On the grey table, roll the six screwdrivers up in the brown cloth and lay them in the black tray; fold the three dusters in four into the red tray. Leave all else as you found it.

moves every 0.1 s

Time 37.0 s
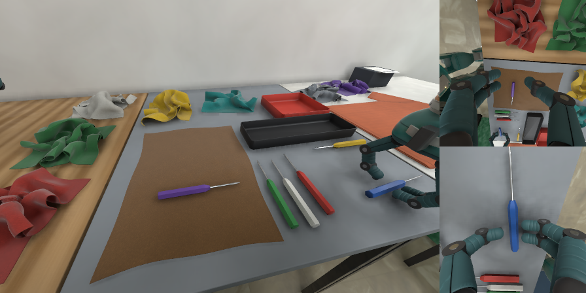C538 R581558297500600500531500405026t500478629i512521630m488521630e639471258 L449507284500600500480500598039t500529645i512472646m488472646e386442243 E488538

R500507500
R500505500
R500504500
R500503500
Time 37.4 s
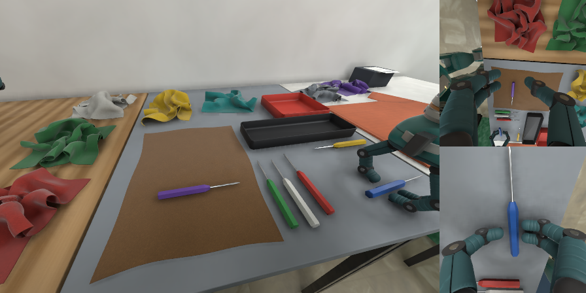C538 R581560297500600500532500405026t500478629i512521630m488521630e638473259 L449507284500600500480500598039t500529645i512472646m488472646e386442243 E488538

hold
Rt500500501i500500501m500500501
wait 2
Rt500505500i500495500m500495500
hold
Ri500495500m500495500
Rt500503500i500495500m500495500
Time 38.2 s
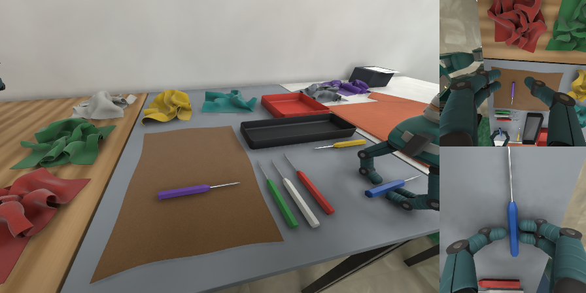C538 R581560298500600500532500405017t500482629i512516630m488516630e638473259 L449507284500600500480500598039t500529645i512472646m488472646e386442243 E488538

Rt500502501
Rt500502501i500496501m500496501
Rt500499500i500500501m500500501
Rt500500499i500499499m500499499
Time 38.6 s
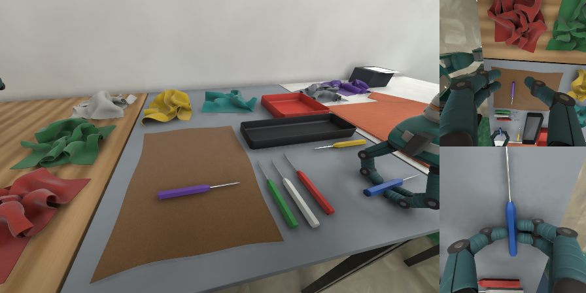C538 R581560298500600500532500405013t500483629i512513631m488513631e639473259 L449507284500600500480500598039t500529645i512472646m488472646e386442243 E488538

Rt500502498
Ri500499499m500499499
Rt500503500i500498500m500498500
R500501500t500503500
hold
Ri500497499m500497499
hold
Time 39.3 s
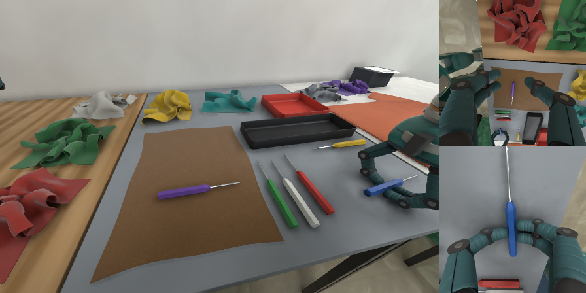C538 R581560297500600500532500405012t500484629i512513630m488513630e638473259 L449507284500600500480500598039t500529645i512472646m488472646e386442243 E488538

hold
R500498500
R500494500
R500492500
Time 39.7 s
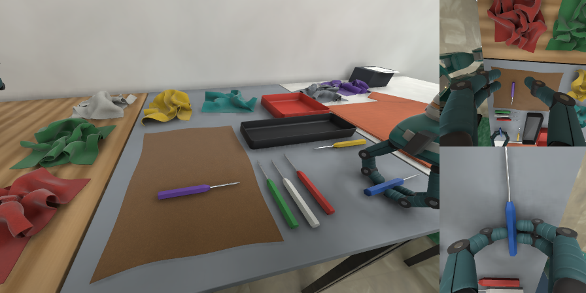C538 R581559297500600500532500405011t500484629i512512630m488512630e639472259 L449507284500600500480500598039t500529645i512472646m488472646e386442243 E488538

R500491500t500503498
R500491500
R500491500
R500492500t500503499
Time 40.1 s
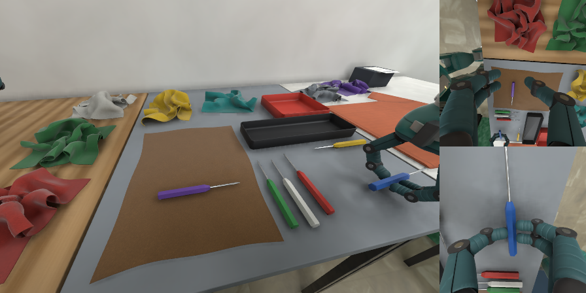C538 R581555297500600500532500405011t500484629i512512630m488512630e639470258 L449507284500600500480500598039t500529645i512472646m488472646e386442243 E488538

R500492500
R500495500
hold
hold
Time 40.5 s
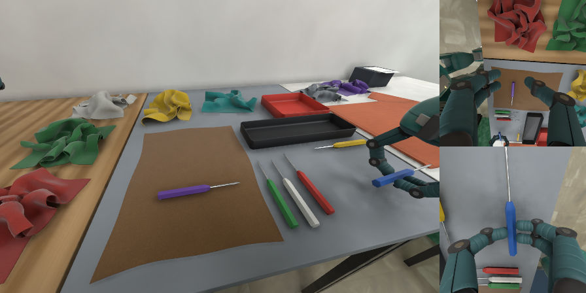C538 R581553297500600500532500405011t500484629i512512630m488512630e639468258 L449507284500600500480500598039t500529645i512472646m488472646e386442243 E488538

R493498501500501500500
R485496501
R477494501
R472493502500501500500
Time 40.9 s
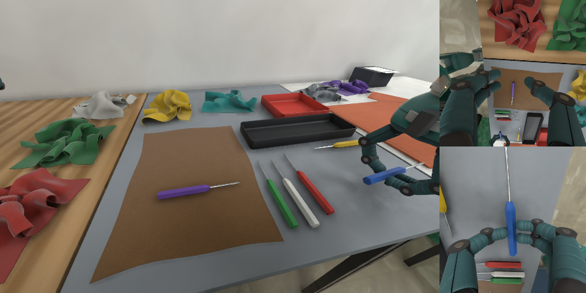C538 R577552298500600500531500405011t500484629i512512630m488512630e637472261 L449507284500600500480500598039t500529645i512472646m488472646e386442243 E488538

R469493502
R469493501500501500500e483514521
R469494501500501500500
R468495501500501500500
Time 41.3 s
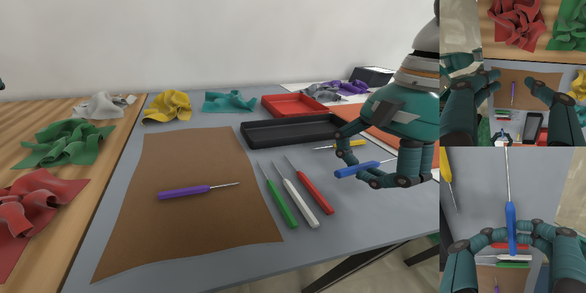C538 R563548298500600500529500404011t500484629i512512630m488512630e630478270 L449507284500600500480500598039t500529645i512472646m488472646e386442243 E488538

R468498500500501500500
R468499501500501500500
R468500501500501500500
R468500501500502500500
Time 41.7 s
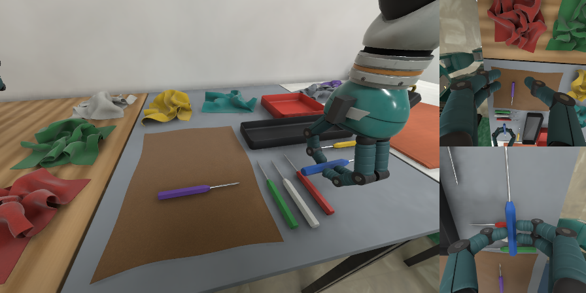C538 R549548298500600500528500404011t500484629i512512630m488512630e620486279 L449507284500600500480500598039t500529645i512472646m488472646e386442243 E488538

R468500500
R468500500500501500500
R468500501500501500500
R467500501
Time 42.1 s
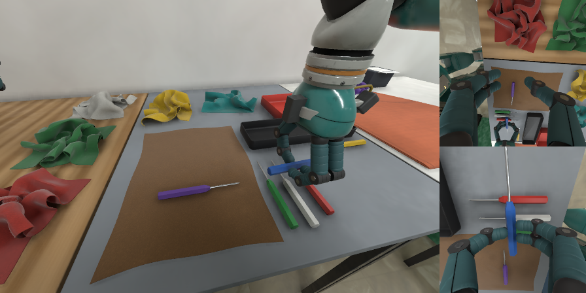C538 R533548299500600500526500403011t500484629i512512630m488512630e607492286 L449507284500600500480500598039t500529645i512472646m488472646e386442243 E488538

R468500500500501500500
R468500500
R468500501501502501500
R468500501
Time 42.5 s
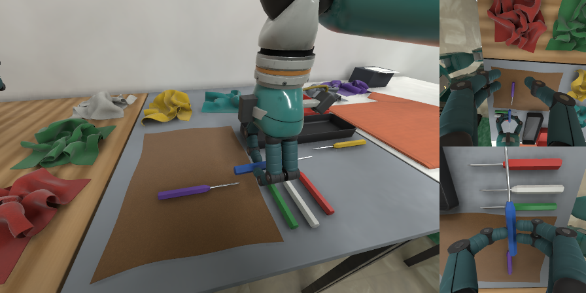C538 R519548299500600500524500403011t500484629i512512630m488512630e594495291 L449507284500600500480500598039t500529645i512472646m488472646e386442243 E488538

R468500501500501500500
R468500500
R467500500500501500500
R468500500
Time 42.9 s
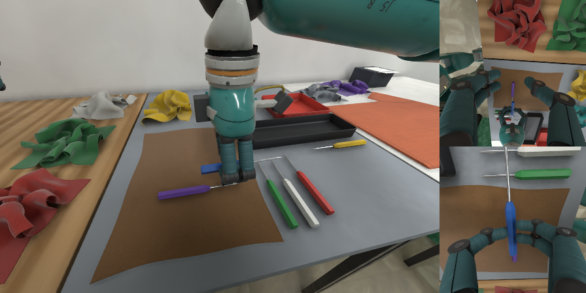C538 R505548299500600500522500403011t500484629i512512630m488512630e579497294 L449507284500600500480500598039t500529645i512472646m488472646e386442243 E488538

R469502500500501501500
R469503500500502501500
R471507499
R475510498
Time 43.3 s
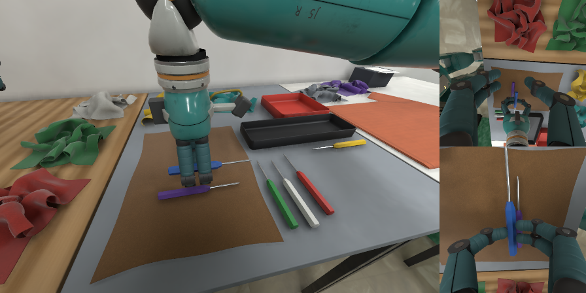C538 R492549299500600500520500402011t500484629i512512630m488512630e566498295 L449507284500600500480500598039t500529645i512472646m488472646e386442243 E488538

R482512498
R488512498
R494511499
R499510500
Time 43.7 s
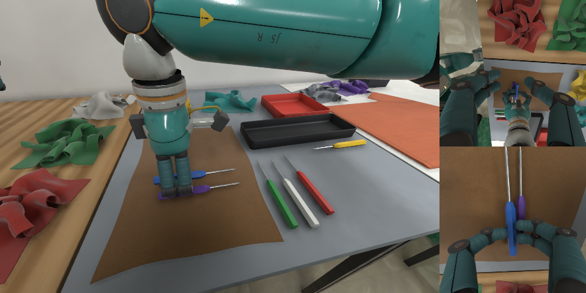C538 R486554298500600500520500402011t500484629i512512630m488512630e561500294 L449507284500600500480500598039t500529645i512472646m488472646e386442243 E488538

R500506500
hold
hold
hold
Rt500502499i500499500m500499500
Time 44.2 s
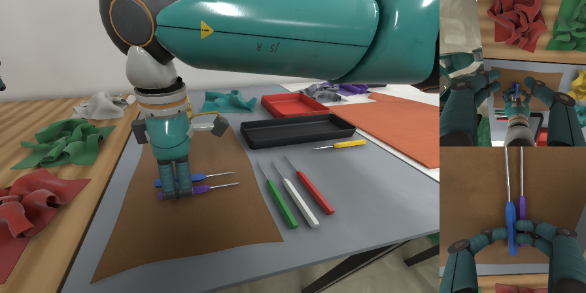C538 R486556298500600500520500402011t500484629i512512630m488512630e561501294 L449507284500600500480500598039t500529645i512472646m488472646e386442243 E488538

Rt500499500i500499500m500499500
Rt500498500i500502500m500502500
Rt500497500i500503500m500503500
Rt500496500i500505500m500505500
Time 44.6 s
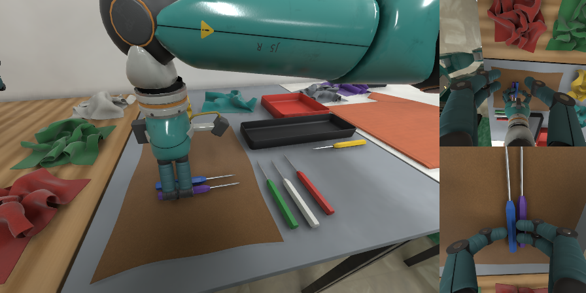C538 R486556298500600500520500402014t500482629i512514630m488514630e561501294 L449507284500600500480500598039t500529645i512472646m488472646e386442243 E488538

Rt500495500i500507500m500507500
hold
Rt500498500m500504500
hold
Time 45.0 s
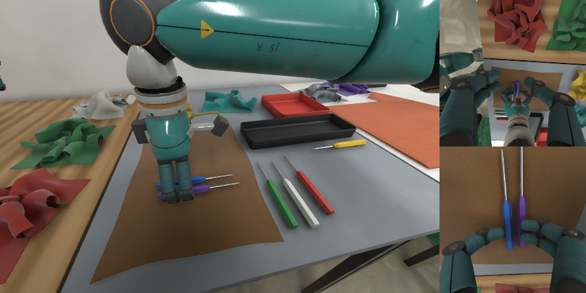C538 R486556298500600500520500402025t500478629i512520630m488520630e561501294 L449507284500600500480500598039t500529645i512472646m488472646e386442243 E488538

hold
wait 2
R501491500
R502483500
R502480501
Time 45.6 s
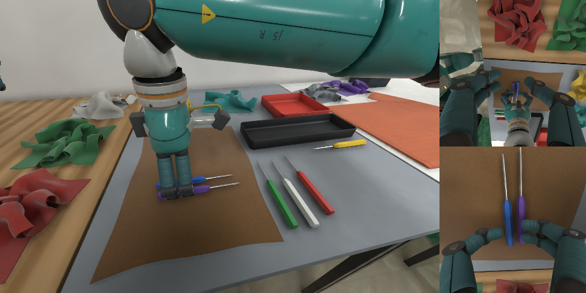C538 R486552298499600500520500402026t500478629i512520630m488521630e561499294 L449507284500600500480500598039t500529645i512472646m488472646e386442243 E488538

R501482500500500499500
R501488500
hold
hold
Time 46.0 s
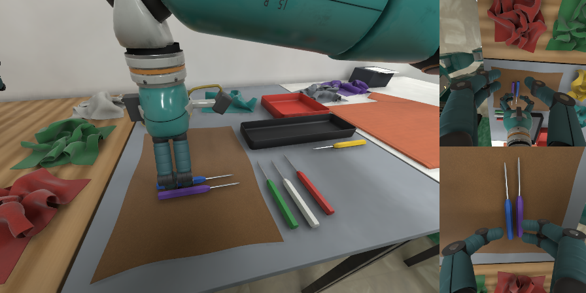C538 R487547298500600500520500402026t500478629i512520630m488521630e561497296 L449507284500600500480500598039t500529645i512472646m488472646e386442243 E488538

hold
R505500500500496500500t500492501i500508500m500508500
R511500500500492500500t500487503i500514503m500513503
R518501500500487500500i500512503
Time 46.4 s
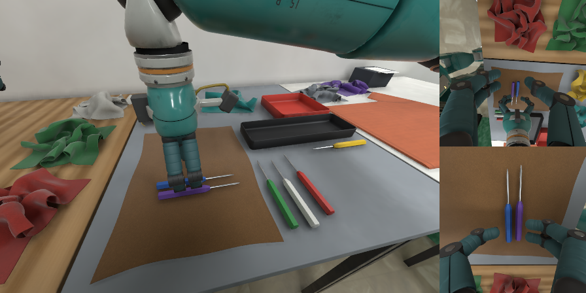C538 R489547298500600500526500403039t500471631i512527631m488527631e564496296 L449507284500600500480500598039t500529645i512472646m488472646e386442243 E488538

R523501499500483500500
R525501499500482500500
R525501500500482500500
R525501500499482500500
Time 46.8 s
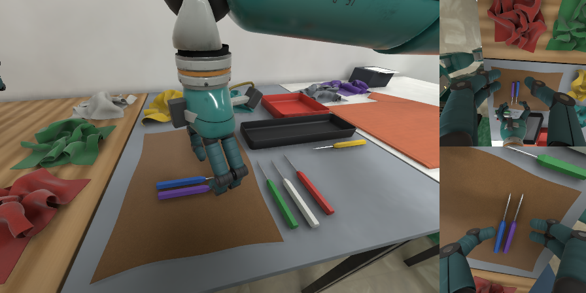C538 R499547298500600501550501414052t500464632i512534633m488533633e574495296 L449507284500600500480500598039t500529645i512472646m488472646e386442243 E488538

R525501499499482500500
R525501499500482500500
R525501500500482500500
R525500500500482500500
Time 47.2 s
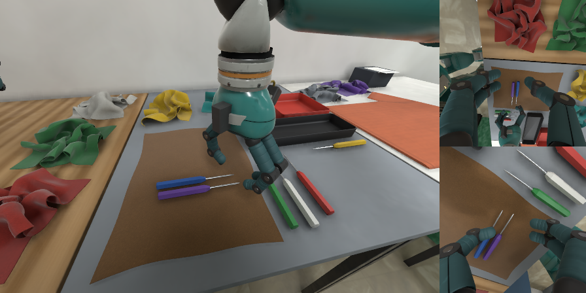C538 R510548298500600500572500431052t500464632i512534633m488534633e585492295 L449507284500600500480500598039t500529645i512472646m488472646e386442243 E488538

R525501500500482500500
R525501499499482500500
R525501499499482500500
R525500500500482500500
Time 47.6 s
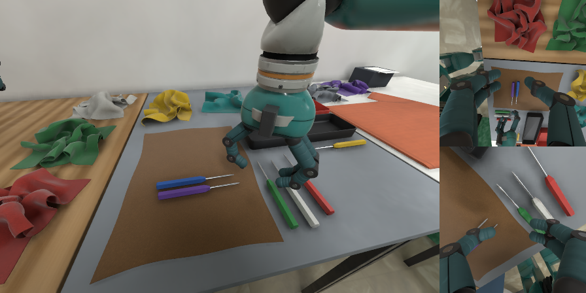C538 R523548298500600500590500456052t500464632i512534633m488534633e596489293 L449507284500600500480500598039t500529645i512472646m488472646e386442243 E488538

R525501500500482500500
R525501500500482500500
R525501499500482500500
R525501499500482500500
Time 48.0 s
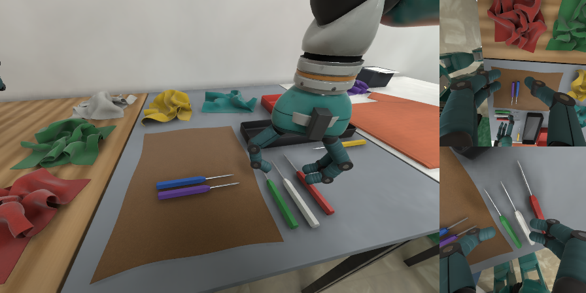C538 R534549297500600500598500482052t500464632i512534633m488534633e607485289 L449507284500600500480500598039t500529645i512472646m488472646e386442243 E488538

R525501499500482500500
R525500500500482500500
R524500500500483500500
R521501500500485500500
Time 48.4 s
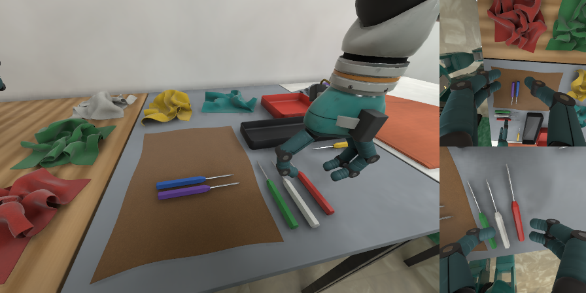C538 R544549297500600501600500508052t500464632i512534633m488534633e616480284 L449507284500600500480500598039t500529645i512472646m488472646e386442243 E488538

R517501500500488500500
R512500500500492500500
R508500500499494500500
hold
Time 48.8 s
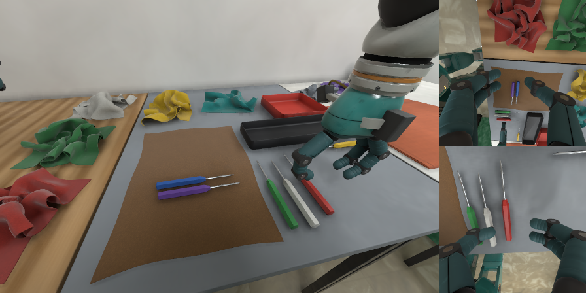C538 R549549297500600500598500520052t500464632i512534633m488534633e621477280 L449507284500600500480500598039t500529645i512472646m488472646e386442243 E488538

hold
hold
R502500500t500497506i500508511m500508511
R504501500t500484513i500517513m500517513
R505501500t500482512
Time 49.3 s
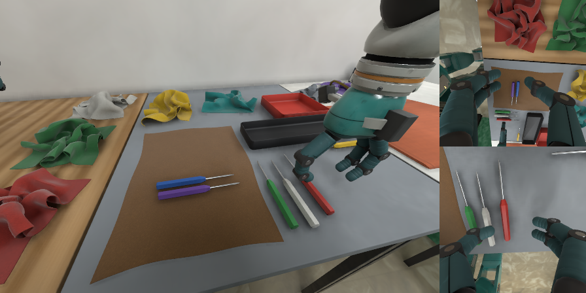C538 R550549297500600500598500520066t500459639i512543643m488543643e622477280 L449507284500600500480500598039t500529645i512472646m488472646e386442243 E488538

R504501501t500487506i500510504m500510504
R504501501i500505501m500506501
R504501500
R504500500t500499499i500502500
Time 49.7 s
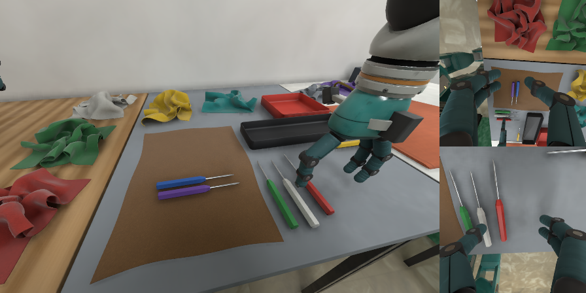C538 R552550298500600500598500520090t500446645i512553646m488553647e623476279 L449507284500600500480500598039t500529645i512472646m488472646e386442243 E488538

R504500500t500499500
R504501500
R504501500
R505501501
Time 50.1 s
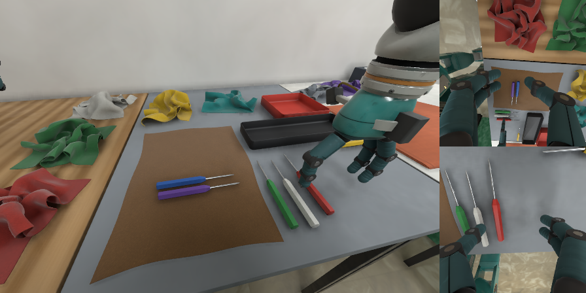C538 R554550298500600500598500520092t500445645i512554646m488554646e624475278 L449507284500600500480500598039t500529645i512472646m488472646e386442243 E488538

R504501500
R503501500
R501500500
hold
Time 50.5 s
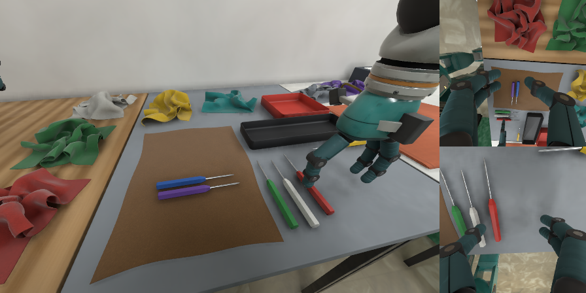C538 R555550298500600500598500520092t500445645i512554646m488554646e625475277 L449507284500600500480500598039t500529645i512472646m488472646e386442243 E488538

hold
R500501500
R500503500
R501505500
R501506500
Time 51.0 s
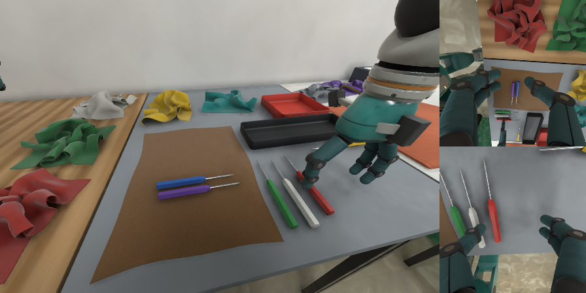C538 R555551298500600500598500520092t500445645i512554646m488554646e625476277 L449507284500600500480500598039t500529645i512472646m488472646e386442243 E488538

R501507500
R500507500
R500506500
R500504500
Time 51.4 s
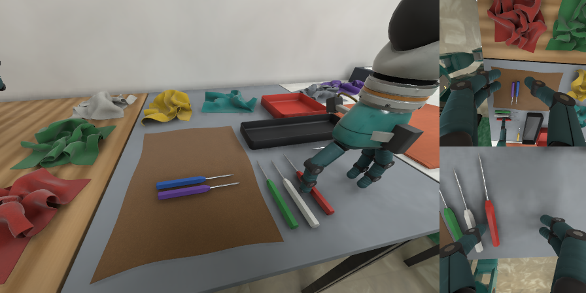C538 R555554298500600500598500520092t500445645i512554646m488554646e625477277 L449507284500600500480500598039t500529645i512472646m488472646e386442243 E488538

R500503500
R500502500
hold
hold
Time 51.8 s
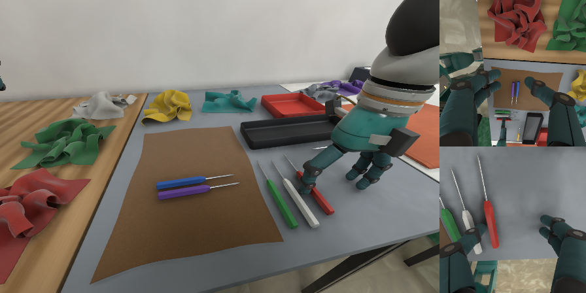C538 R555555298500600500598500520092t500445645i512554646m488554646e625478277 L449507284500600500480500598039t500529645i512472646m488472646e386442243 E488538

R502500501
R505500501
R507500501
R508500502
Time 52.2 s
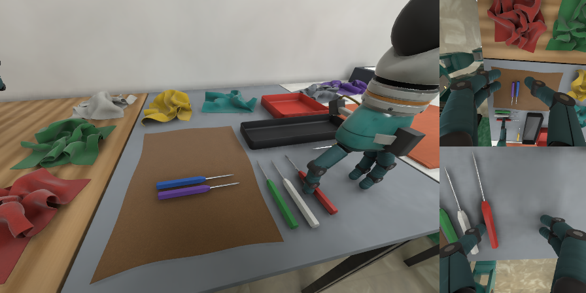C538 R557555298500600500598500520092t500445645i512554646m488554646e626477276 L449507284500600500480500598039t500529645i512472646m488472646e386442243 E488538

R509500502
R510500502
R510500502
R510500502
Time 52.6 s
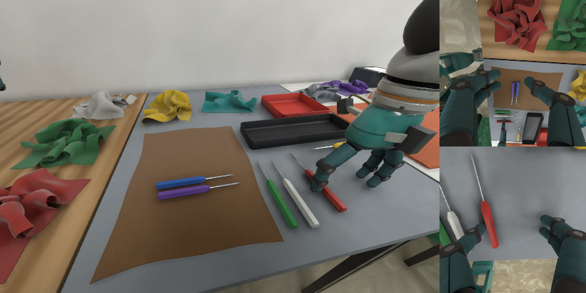C538 R562555299500600500598500520092t500445645i512554646m488554646e628475273 L449507284500600500480500598039t500529645i512472646m488472646e386442243 E488538

R508500502
R506500502
R505500501
R504500500
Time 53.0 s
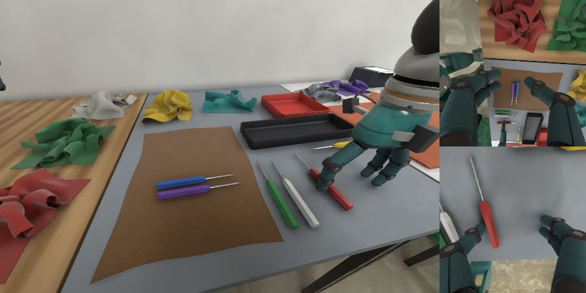C538 R564555300500600500598500520092t500445645i512554646m488554646e630473272 L449507284500600500480500598039t500529645i512472646m488472646e386442243 E488538

hold
R500500500
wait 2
R498500500500499500500t500509500i500491500m500491500
R496500499t500513496i500488497m500488497
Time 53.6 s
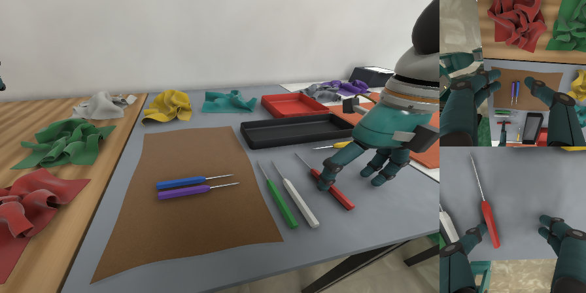C538 R564555300500600500598500521083t500450645i512550646m488550646e630473272 L449507284500600500480500598039t500529645i512472646m488472646e386442243 E488538

R496500499500499500500i500488495m500488495
R496500499t500506496i500487487m500487487
R496500499501499500500t500505495i500488487m500487487
R496500500t500510490i500489490m500489490
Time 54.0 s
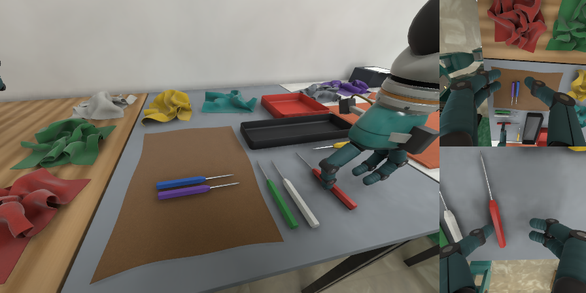C538 R562555299500600500598500522054t500460639i512532633m488532633e629474272 L449507284500600500480500598039t500529645i512472646m488472646e386442243 E488538

R496500500500499500500t500511489i500490496m500490496
R496500499t500508492i500490499m500491499
R496500499500498500500t500505496i500494499m500494499
R495500499t500504499i500496500m500496500
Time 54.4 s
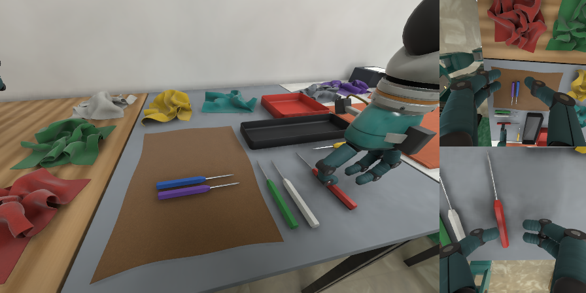C538 R560555299500600500597500524034t500471629i512522631m488523631e628475273 L449507284500600500480500598039t500529645i512472646m488472646e386442243 E488538

R495500499t500506500m500498500
R496500499500499500500i500499500m500499500
R497499499t500507498i500496498m500497498
R496500499500499500500t500499500i500499500m500499500
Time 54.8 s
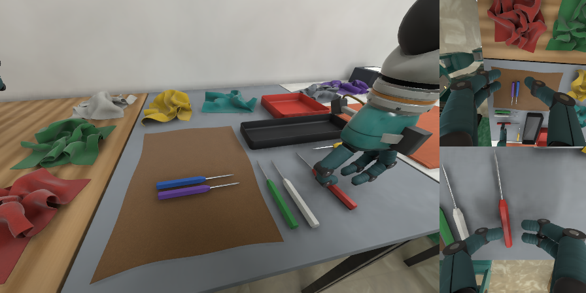C538 R559555299500600500597500525025t500478628i512520630m488520630e627476274 L449507284500600500480500598039t500529645i512472646m488472646e386442243 E488538

R495500499500499500500t500503499i500496499m500496499
R496500499500499500500t500500501i500502501m500501501
R496500499500499500500
R496500499500499500500
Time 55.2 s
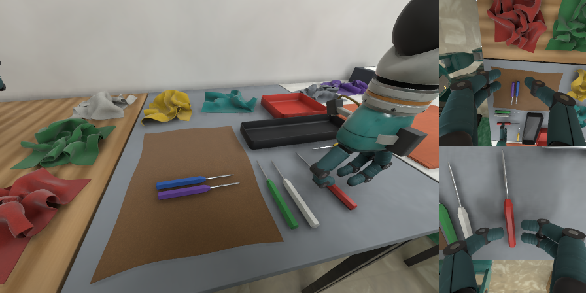C538 R557555298500600500596500527025t500478629i512520631m488520631e626477275 L449507284500600500480500598039t500529645i512472646m488472646e386442243 E488538

R496499500500499500500i500501500
R496499500500499500500
R496500499500499500500
R496500499500499500500
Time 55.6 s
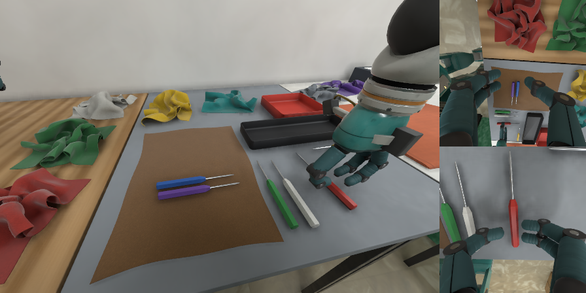C538 R555555298500600500596500528026t500478629i512521631m488521631e625478276 L449507284500600500480500598039t500529645i512472646m488472646e386442243 E488538

hold
R499500500
hold
hold
R500502500
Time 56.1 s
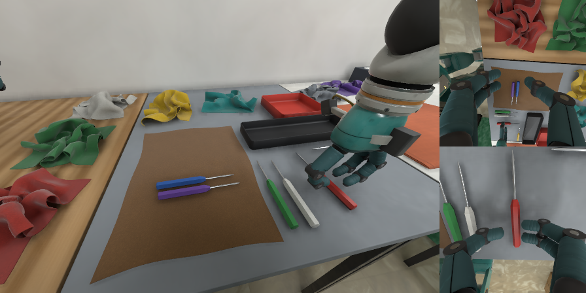C538 R554555298500600500596500529026t500478629i512521631m488521631e624478277 L449507284500600500480500598039t500529645i512472646m488472646e386442243 E488538

R500504500e499498502
R500506500e499500502
R500506500
R500507499
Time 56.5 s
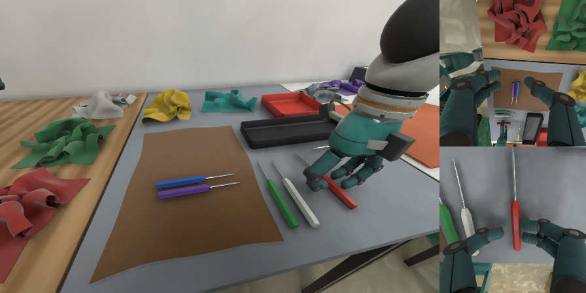C538 R554557298500600500596500529026t500478629i512521631m488521631e624478277 L449507284500600500480500598039t500529645i512472646m488472646e386442243 E488538

R500507500
R500507500
R500505500
R500504500
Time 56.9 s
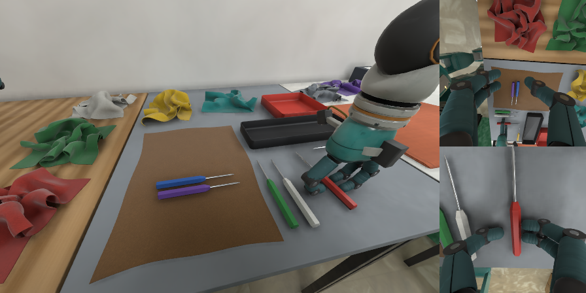C538 R554560298500600500596500529025t500478629i512521630m488521631e624480277 L449507284500600500480500598039t500529645i512472646m488472646e386442243 E488538

R500503500
hold
hold
Rt500504500i500496500m500496500
Rt500505500
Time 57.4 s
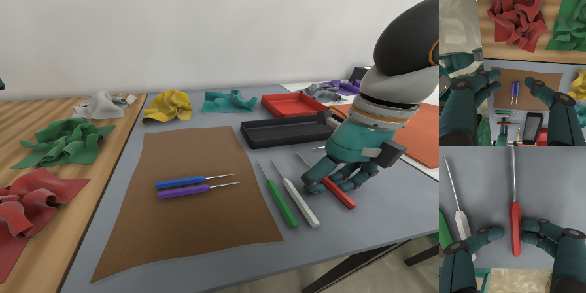C538 R554560298500600501596500529024t500479629i512520630m488520630e624480277 L449507284500600500480500598039t500529645i512472646m488472646e386442243 E488538

Ri500496500m500495500
Rt500503501i500496501m500496501
Rt500502501i500496501m500496501
Rt500502501i500496501m500496501
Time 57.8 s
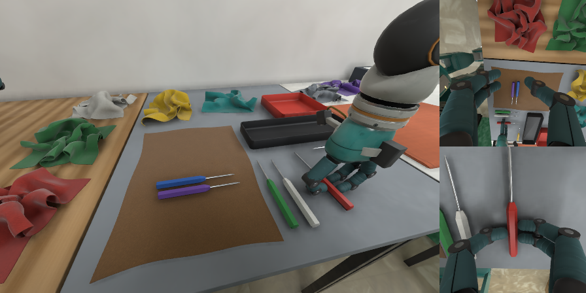C538 R554560298500600501596500529014t500484629i512515630m488514630e624480277 L449507284500600500480500598039t500529645i512472646m488472646e386442243 E488538

Rt500500501i500495500m500495500
Rt500499500i500499500m500499500
Rt500501498i500499499m500499499
Rt500503498
